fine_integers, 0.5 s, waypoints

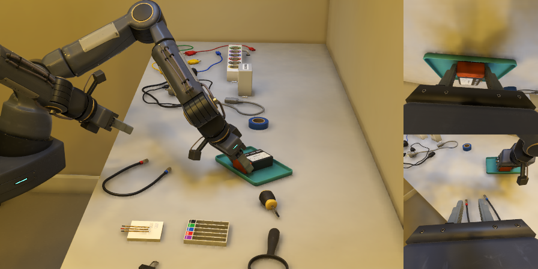R 307 297 141, 9 80 -59, 99 -11 0, 34. L 515 526 25, 13 57 -81, -97 23 1, 59. Camera 1526 -701 809, -63 67 -40, 73 69 0
30699,29694,14085,-17595,-15734,-8975,3358,51525,52615,2534,-16120,20461,5271,5936

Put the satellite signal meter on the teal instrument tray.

30692,29672,14091,-17588,-15731,-8990,3358,51542,52577,2514,-16240,20406,5302,7636
